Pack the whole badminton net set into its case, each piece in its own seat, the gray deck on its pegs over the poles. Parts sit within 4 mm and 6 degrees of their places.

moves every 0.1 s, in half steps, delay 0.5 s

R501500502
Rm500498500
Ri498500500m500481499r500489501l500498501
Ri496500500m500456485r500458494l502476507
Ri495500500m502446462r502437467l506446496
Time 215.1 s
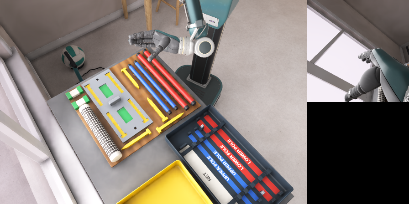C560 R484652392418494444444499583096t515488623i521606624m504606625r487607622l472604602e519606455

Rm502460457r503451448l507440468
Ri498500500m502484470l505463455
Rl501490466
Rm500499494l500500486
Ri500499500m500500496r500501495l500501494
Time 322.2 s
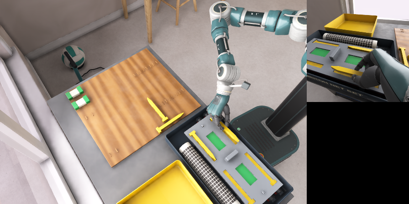C560 R568732353536579451418501442002t515536624i516560625m507545562r489543556l478541551e573690474

R503508501
R504504500
hold
hold
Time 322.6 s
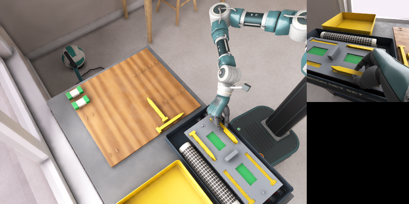C560 R568734353534580450417501445002t515536624i516560625m507545562r489543556l478541551e574691473

R502496499502500499500
R502490499503500496500
R503490498
R503494498502500499500
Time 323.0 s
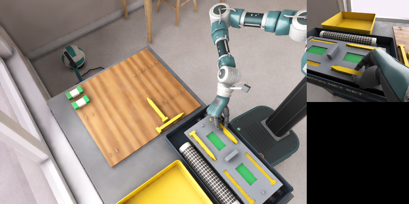C560 R568735353534580450417501445002t516536624i517560625m507545562r489543556l478541551e574692474

hold
hold
R503498501
hold
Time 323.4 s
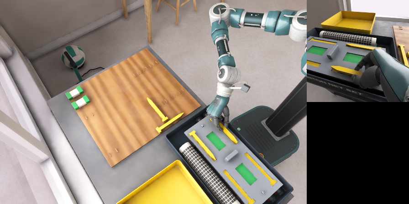C560 R568734353535580451417503445002t516535624i516560625m507545562r489543556l478541551e573691473

hold
R502502499
R502506499499500503500
R502510499
R503508498
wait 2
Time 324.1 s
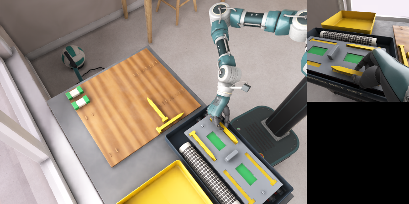C560 R568734353535580452417503445002t516535624i516560625m507545562r489543556l478541551e573691473

hold
R502502499t501505499i500495499
Rt499500500i500499500
Rt500499500i500501500
